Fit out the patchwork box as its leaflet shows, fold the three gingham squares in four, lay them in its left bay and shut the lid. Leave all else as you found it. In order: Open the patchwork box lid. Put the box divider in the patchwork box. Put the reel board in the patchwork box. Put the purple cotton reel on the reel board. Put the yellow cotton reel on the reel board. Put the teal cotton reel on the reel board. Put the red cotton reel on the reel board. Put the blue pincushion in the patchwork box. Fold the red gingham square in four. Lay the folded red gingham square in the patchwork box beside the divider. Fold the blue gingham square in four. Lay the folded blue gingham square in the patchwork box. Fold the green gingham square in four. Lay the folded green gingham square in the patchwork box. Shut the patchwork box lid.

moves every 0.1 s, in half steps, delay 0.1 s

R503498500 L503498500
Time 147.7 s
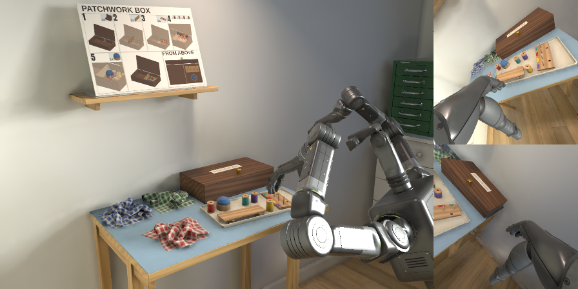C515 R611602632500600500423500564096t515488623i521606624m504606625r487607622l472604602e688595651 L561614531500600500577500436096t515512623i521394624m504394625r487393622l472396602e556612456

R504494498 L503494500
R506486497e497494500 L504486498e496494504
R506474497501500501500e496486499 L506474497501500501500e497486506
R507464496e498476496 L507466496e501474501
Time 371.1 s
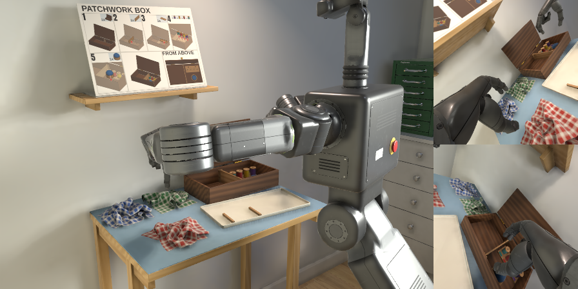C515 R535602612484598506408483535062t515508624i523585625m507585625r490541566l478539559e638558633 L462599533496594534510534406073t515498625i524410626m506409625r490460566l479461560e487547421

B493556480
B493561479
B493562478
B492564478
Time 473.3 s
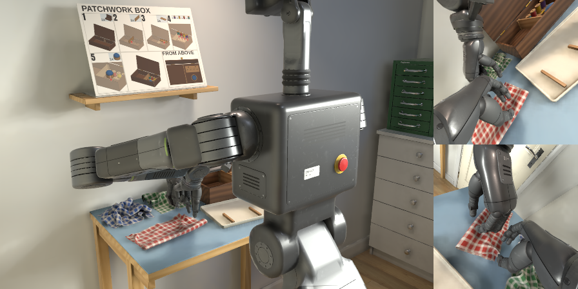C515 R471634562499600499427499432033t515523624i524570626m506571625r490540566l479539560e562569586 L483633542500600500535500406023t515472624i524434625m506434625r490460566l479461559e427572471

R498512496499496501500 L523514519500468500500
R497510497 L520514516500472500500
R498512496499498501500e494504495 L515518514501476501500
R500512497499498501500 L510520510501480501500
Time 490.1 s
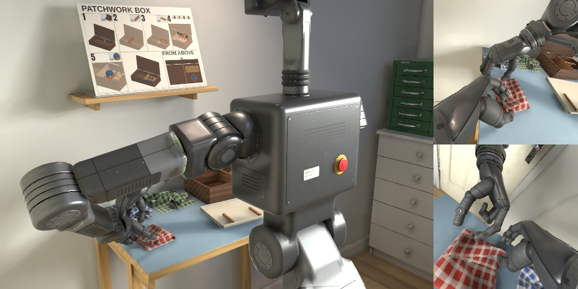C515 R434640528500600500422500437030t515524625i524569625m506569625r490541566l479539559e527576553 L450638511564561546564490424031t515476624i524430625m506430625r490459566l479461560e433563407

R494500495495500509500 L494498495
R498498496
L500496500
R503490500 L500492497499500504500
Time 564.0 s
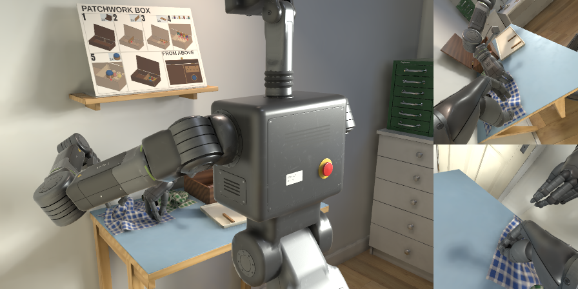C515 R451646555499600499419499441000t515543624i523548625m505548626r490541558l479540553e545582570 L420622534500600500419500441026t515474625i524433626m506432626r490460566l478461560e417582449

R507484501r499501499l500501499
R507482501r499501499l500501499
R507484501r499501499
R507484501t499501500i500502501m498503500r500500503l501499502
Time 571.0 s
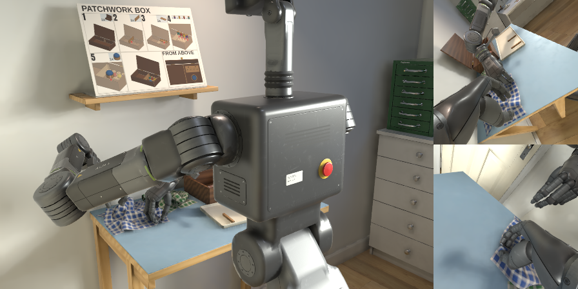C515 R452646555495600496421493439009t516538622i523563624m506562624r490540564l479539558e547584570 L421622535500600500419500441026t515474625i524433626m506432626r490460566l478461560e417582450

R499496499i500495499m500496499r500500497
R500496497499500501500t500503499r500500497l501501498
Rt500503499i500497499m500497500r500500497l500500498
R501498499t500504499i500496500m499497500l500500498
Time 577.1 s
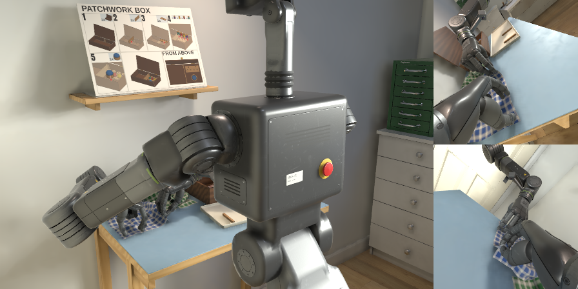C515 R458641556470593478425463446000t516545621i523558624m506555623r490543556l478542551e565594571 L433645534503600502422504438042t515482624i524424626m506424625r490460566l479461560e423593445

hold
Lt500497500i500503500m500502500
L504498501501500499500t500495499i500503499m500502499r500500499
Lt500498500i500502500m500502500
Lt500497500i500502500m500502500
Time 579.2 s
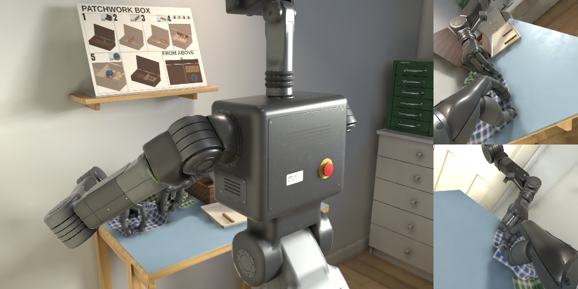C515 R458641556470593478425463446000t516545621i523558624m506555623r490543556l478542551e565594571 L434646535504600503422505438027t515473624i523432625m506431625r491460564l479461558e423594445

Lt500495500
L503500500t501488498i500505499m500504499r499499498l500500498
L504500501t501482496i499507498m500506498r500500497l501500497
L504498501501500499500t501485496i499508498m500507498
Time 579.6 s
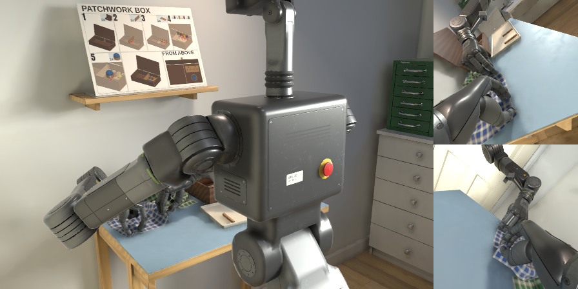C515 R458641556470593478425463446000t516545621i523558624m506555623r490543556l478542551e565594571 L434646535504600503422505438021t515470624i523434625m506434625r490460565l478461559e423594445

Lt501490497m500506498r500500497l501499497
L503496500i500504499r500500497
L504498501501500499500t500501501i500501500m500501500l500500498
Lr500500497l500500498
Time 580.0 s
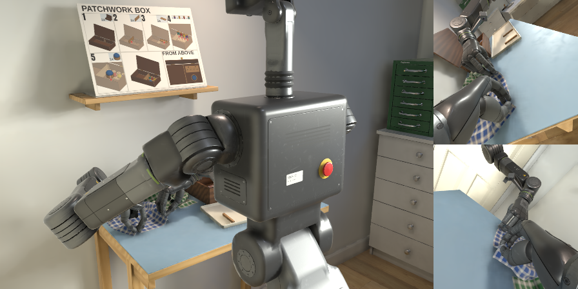C515 R458641556470593478425463446000t516545621i523558624m506555623r490543556l478542551e565594571 L435646535505600504422506438000t517455620i522442623m506441623r490460561l479460555e423594445

Lt500498500i500502500m500502500l500500498
L504498501t499512504i501496502m500497503r500500504l500501504
hold
Lt499507503i501497502m500498502r500500507l500500506
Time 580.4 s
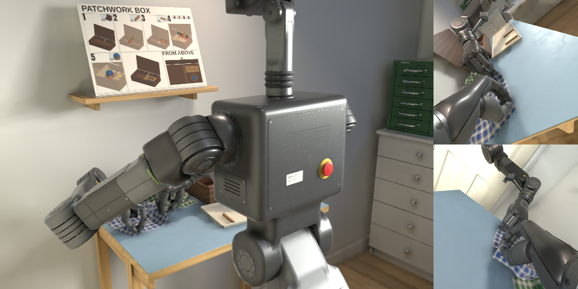C515 R458641556470593478425463446000t516545621i523558624m506555623r490543556l478542551e565594571 L435646535506600504422507438000t516456621i523443623m506442623r490460558l479460553e423594445

L504498498t499499501i500503500m500505500
L506500500i500505500
L506502503t500496501i500506500m500505500
L506502503t500496500i500505500m500505500
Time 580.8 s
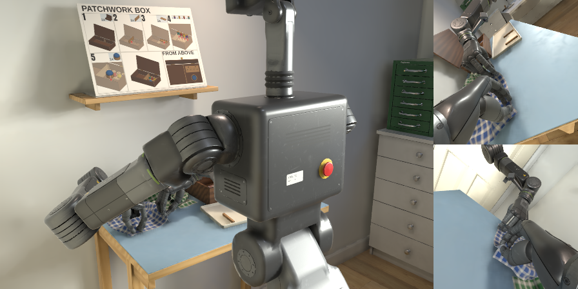C515 R458641556470593478425463446000t516545621i523558624m506555623r490543556l478542551e565594571 L435646536505600504422507438007t515463624i524441625m506442625r491460566l479461559e423594446

L506502503t500496500i500506500m500505500
Lt500495500i500506500m500505500
Lt500495500i500506499m500505500
Li500506499m500506500
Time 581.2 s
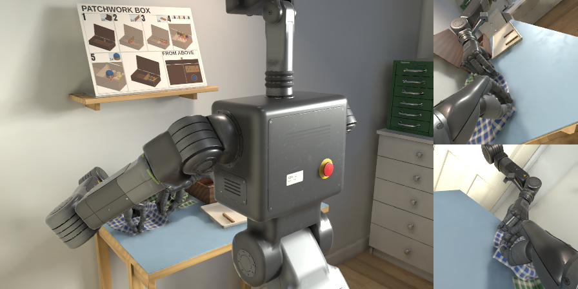C515 R458641556470593478425463446000t516545621i523558624m506555623r490543556l478542551e565594571 L436646536505600504422507438000t515458624i524447626m506447626r491460566l479461560e423594446

Lt500496499i499503499m500503499
Lt501489496i498506498m499506496r500500498l500500498
Lt502482493i497509496m499509494r500500497
Lt502480492i497510496l501500497
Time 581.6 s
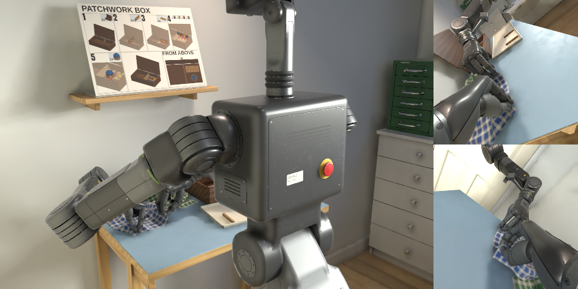C515 R458641556470593478425463446000t516545621i523558624m506555623r490543556l478542551e565594571 L436646536505600504422507438000t515458625i524451625m506450626r491460566l479461559e423594446

Lm499509495r500500497
L504500498r500500497l501499498
L504496498l500500498
L503492497r499500497l500500498
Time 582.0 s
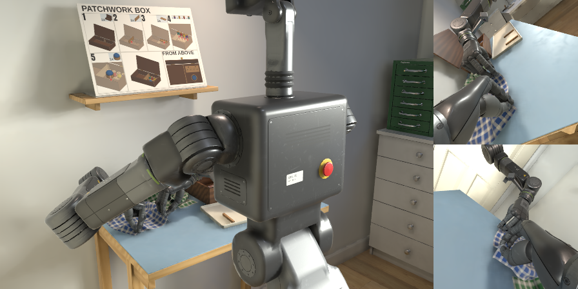C515 R458641556470593478425463446000t516545621i523558624m506555623r490543556l478542551e565594571 L436646536505600504422507438000t515456625i525452625m507451625r491460562l479460556e423594446

L501486499l500500498
L501482501501500499500r500500497l500499498
L501482501504500496500r500499497l500499498
L501486499507500493500r500499498l500499498
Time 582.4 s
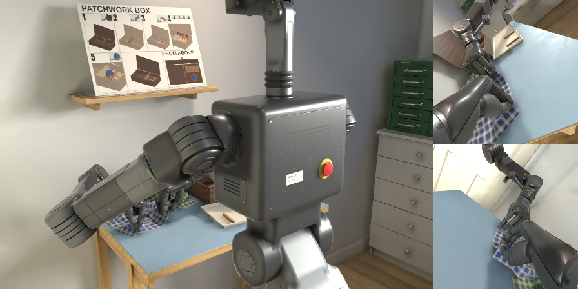C515 R458641556470593478425463446000t516545621i523558624m506555623r490543556l478542551e565594571 L436643536506600505422508438000t515456625i525452625m507451625r490460558l479460553e423594446

L501490496510500490500l500499498
L500492497508502488500r500499499
L501494499508502488500t500501500i499498501m500499500r500499501l501500501
L506494500510502490500r500500504l501502504
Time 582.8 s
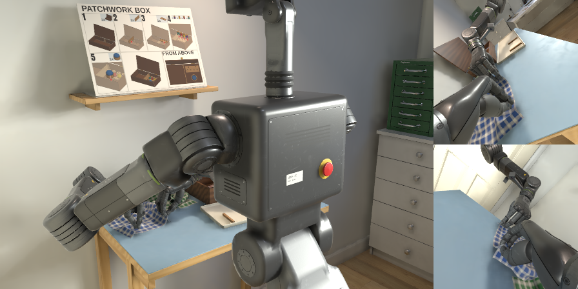C515 R458641556470593478425463446000t516545621i523558624m506555623r490543556l478542551e565594572 L436641536514598511423517439000t515456625i525452625m507451625r490459557l478458551e423594444

L504496498507500493500i499498500m499498500r500501506l501502506
L503498497503500494500t500499499r500501506l500502505
Lt500498499m500500499r500500504l500501504
Lt501497499i500499500m500501500l500500502
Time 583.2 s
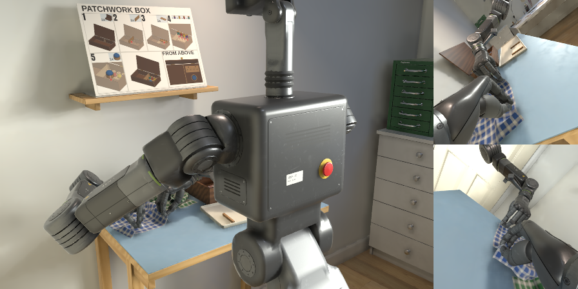C515 R458641556470593478425463446000t516545621i523558624m506555623r490543556l478542551e565594571 L437641536519597515424524440000t514459625i523451625m506449625r490460563l479461557e424596443

Lt501495498m500502499
Ll500499499
Lt501496498r500500499
hold
Lt501495499i501499500r500500498l501500499
hold
L501496499497500506500t501500499i501494501m501497500
L501496499495498509500t501511500i502485502m501487501r500500502l500500501
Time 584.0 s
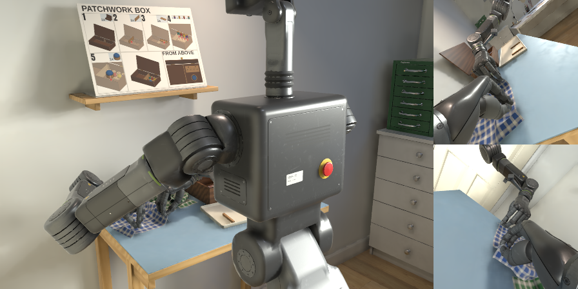C515 R458641556470593478425463446000t516545621i523558624m506555623r490543556l478542551e565594571 L437641536519597514424524440000t514459624i524452625m506450625r490459563l479460557e424596443

L499496499492496512500t501520500i503478502m500482501l500500502
L500498497490496510500t500519500i501484499m500482500
L500498497492496512500i499487499r500500502
L500498497492496512500l500501501
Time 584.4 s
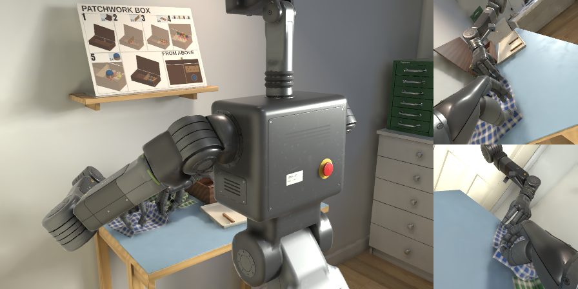C515 R458641556470593478425463446000t516545621i523558624m506555623r490543556l478542551e565594571 L436641536512599510423515437027t515475624i526434627m506433626r490459565l479460559e423594443

L499496499492496512500t500501500i499496500
L499496499490496510500
L501496499493498507500
hold
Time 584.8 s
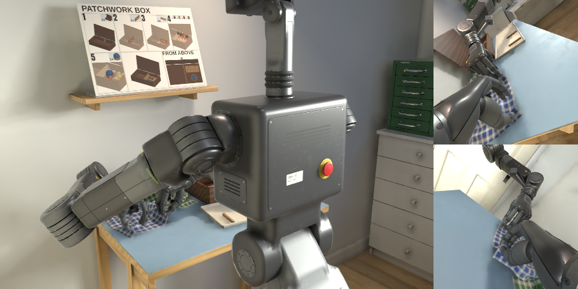C515 R458641556470593478425463446000t516545621i523558624m506555623r490543556l478542551e565594571 L435641535504600503425505435037t515479624i524428626m507428625r490460566l479461560e422592444

hold
L501498499
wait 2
L503500500
L503504500
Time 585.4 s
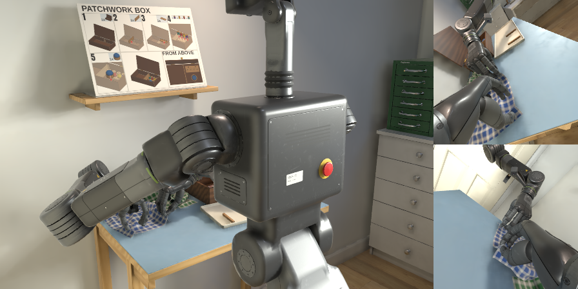C515 R458641556470593478425463446000t516545621i523558624m506555623r490543556l478542551e565594571 L435641535503600502425504434036t515479624i524427626m507428625r490460566l479461560e422592444

L503506500
L503508500
L503510500
L501510499
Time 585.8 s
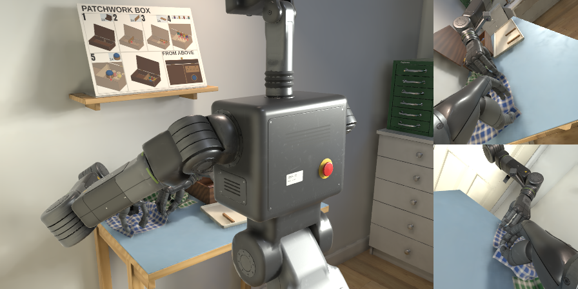C515 R458641556470593478425463446000t516545621i523558624m506555623r490543556l478542551e565594571 L435642535503600502425504434036t515479624i524427626m507428625r490460566l479461560e422592444

L501510499
L503508500
L503506500
L503504500
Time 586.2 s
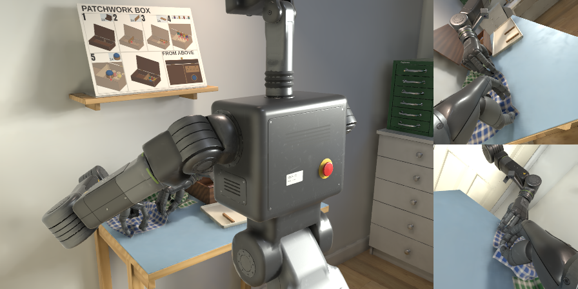C515 R458641556470593478425463446000t516545621i523558624m506555623r490543556l478542551e565594571 L435645535503600502425504434036t515479624i524427626m507428625r490460566l479461560e422593444

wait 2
Lt500498500i499503499m500502500
L503500500t501496500m500501500
Lt501491499i499506499m500504499r500500498l500499498
Lt500496500i500503500m500503500r499500500l500499500
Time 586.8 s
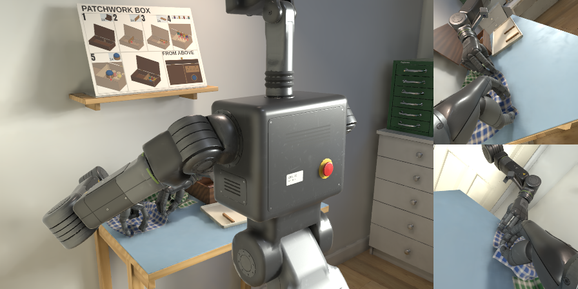C515 R458641556470593478425463446000t516545621i523558624m506555623r490543556l478542551e565594571 L435646535503600502425503434034t515478624i523430625m506429625r490460566l479461560e423593445

L503500500501500499500t500498500i500501500m500502500
Lt500501501r500500501l500500501
Lt500497500i500501500m500501500
Lt500491498i500504499m500504499r500500497l501500498
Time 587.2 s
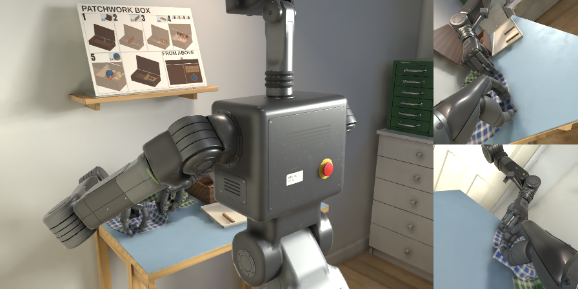C515 R458641556470593478425463446000t516545621i523558624m506555623r490543556l478542551e565594571 L435646535503600503425504434027t515474624i523432625m506432625r490460566l478460559e423594445

Lt499500500i500500501m500500501r500501500l501500500
L503502500501500499500t500496499i500501500m500502500r500500499
Lt501492498i500503499m500504499r500499498l500500498
L501500499t501486496i499507498m499508497r500500497
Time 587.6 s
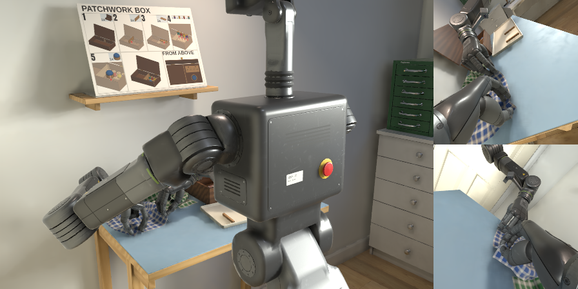C515 R458641556470593478425463446000t516545621i523558624m506555623r490543556l478542551e565594571 L435646535504600503425505434021t515469623i523433625m506433625r490460565l479461559e423594445

Li499506499r500500497
L503498500501500499500t501492498i500505499m500504499r500500497l501499498
Lm500503499l501499498
Lt500497500i500503500m500502500r500500497l501499498
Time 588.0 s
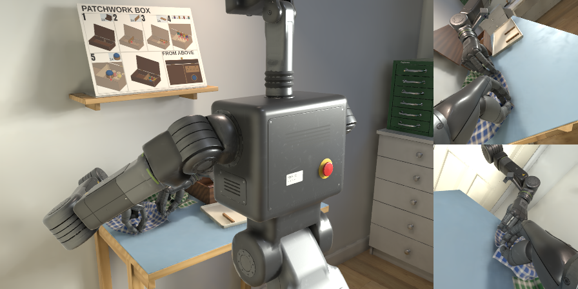C515 R458641556470593478425463446000t516545621i523558624m506555623r490543556l478542551e565594571 L435646535504600503425505435002t516457620i523440624m506441622r490460562l479460556e423594444

Lt500499500r500499497l500500498
Lt500497499i499504499m500503500l500500498
Lt500496499i499505499m500504500r500499498l500500498
Lt500497500i500503499m500503500r499499498l500499498
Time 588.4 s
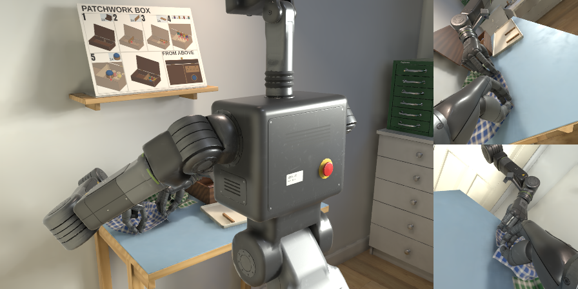C515 R458641556470593478425463446000t516545621i523558624m506555623r490543556l478542551e565594571 L435646535505600504425506435000t516456620i523441624m506442623r490459558l479459553e423594444

Lt500499501m500501500
L503500500t500494499i500505499m500504499r500499499
Lt500493497i499506498r500499499
Lt501492497i499506498m500505498l500500499
L504500501t501491497i499507498m500505498
hold
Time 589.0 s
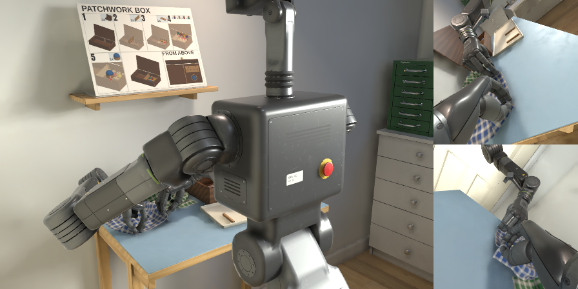C515 R458641556470593478425463446000t516545621i523558624m506555623r490543556l478542551e565594571 L435646535505600504425506435000t516457622i523442624m506444624r490457556l478458551e423594444

hold
Lt500490496m500506498
Li499508498
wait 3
R503496497
R504494496501500499500 L501498499503500497500m499506497
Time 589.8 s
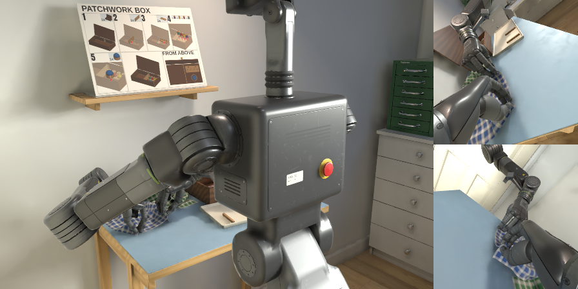C515 R458641556470593478425463446000t516545621i523557624m506555623r490543556l478542551e565594571 L436646536505600504425506435000t517457622i524443625m507444624r490457556l478458551e423594445

R507488496504498496500 L503494497504502496500
R510484493505498494500 L503488497507502493500t500488495
R512480487505498494500 L503480497510502490500
R515476484504498493500 L504476496509502487500t500489496
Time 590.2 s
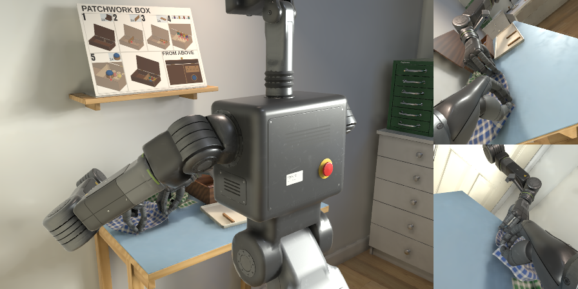C515 R460639554473594480424467444000t516545621i523558624m506555623r490543556l478542551e565592573 L436645536509599508424512436000t516457622i524443625m506445624r490457556l478458551e423594444

R516470482e510472518 L505470494512504484500
R519466482503500497500e516472518 L508468494514504485500
R522464479 L511464491510502490500i498508497
R522462477501500499500 L514460488t500489496
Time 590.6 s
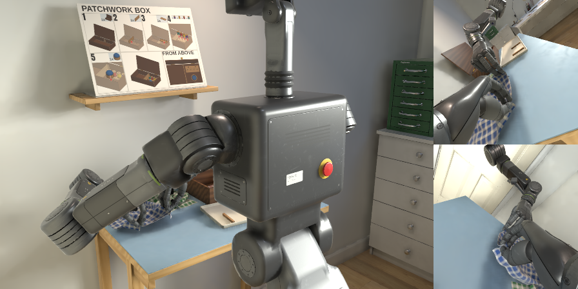C515 R463633551476596483424470443000t516545621i523558624m506555623r490543556l478542551e567587576 L437639535519597516425525439000t516457623i524443625m506445624r490457556l478458551e423595441

R521460478 L518458484
R521460478500500497500 L521456481
R521462478 L523456478
R521462478501500499500 L523456475
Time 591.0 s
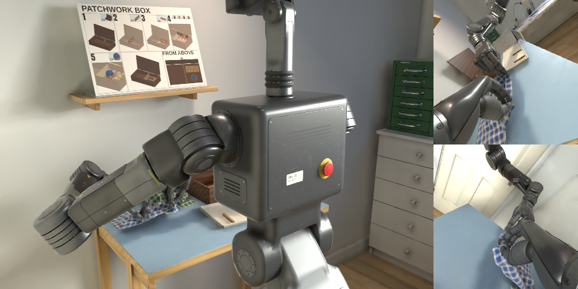C515 R467625546478596483423472443000t516545621i523558624m506555623r490543556l478542551e571582579 L441630531520597516425526439000t516457623i524443625m506445624r490457556l478458551e422592436

R522464477501500499500 L525456474
R522462477501500499500 L526454472
R522462477501498499500e509472511 L525456474
R521462478 L523456475
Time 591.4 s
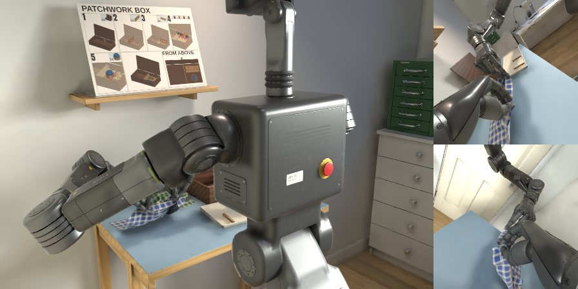C515 R471619542478596484423473442000t516545621i523558624m506555623r490543556l478542551e574578581 L445622526520597516425526439000t516457623i524443625m506445624r490457556l478458551e420588430

R521462478 L523456475
R522462477 L523458475
R522460477 L523458475
R522460479 L522458477
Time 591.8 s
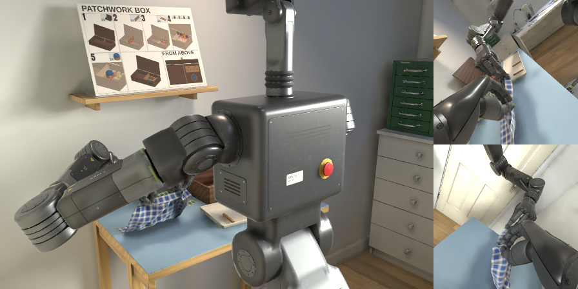C515 R475611537479596484423474442000t516545621i523558624m506555623r490543556l478542551e576573583 L449613521520597516425526439000t516457623i524443625m506445624r490457556l478458551e419584425

R522462479 L522458477
R521462478 L523458475
R521462478 L523458475
R522462477 L523458475
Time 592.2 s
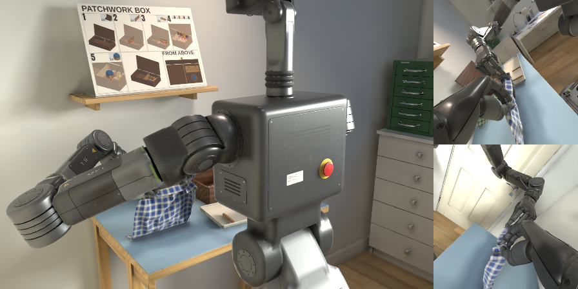C515 R479603533479596484423474442000t516545621i523558624m506555623r490543556l478542551e578569584 L454605516520597516425526439000t516457623i524443625m506445624r490457556l478458551e418579421

R523464475 L525460474
R522466474 L523462472
R522466474e502472504 L523462472
R522466474e502472504 L523464472
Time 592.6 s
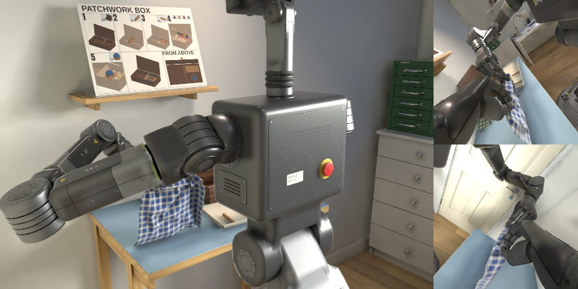C515 R484595527479596484423474442000t516545621i523558624m506555623r490543556l478542551e580565585 L459596510520597516425526439000t516457623i524443625m506445624r490457556l478458551e417574417

R522470474e504480504 L523468472
R522472474e503486503 L523470472
R519476477 L522472474
R518480478 L519478477
